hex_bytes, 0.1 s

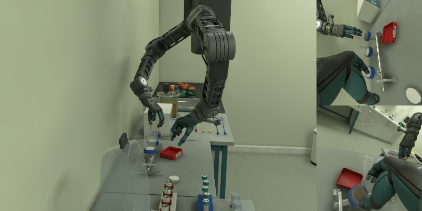R -12 551 1820, 1 100 0, 72 0 -70, 49, tips 17 13 124, 24 76 125, 6 77 125, -10 43 56. L 84 544 1539, -52 82 -24, 41 -1 -91, 38, tips 15 -11 125, 15 -83 126, 6 -44 74, -10 -40 66. Base. Camera 718, 0 24 97, 100 -1 0

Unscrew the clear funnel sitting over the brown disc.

7FA7F980180180091F6958027E57FF80281F7FE8018207FF8008008008008008008008008009B4800800800800800800800800800800800800800800800
